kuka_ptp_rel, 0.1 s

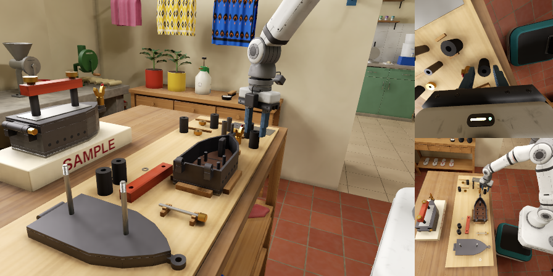R joints 20 31 108 0 41 -103, 539 -176 885, 0 0 -100, -99 13 0, 42. Torso joints 472. Camera 175 529 1139, 57 -75 -34, -78 -62 5

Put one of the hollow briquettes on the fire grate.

GRIP(26.8)
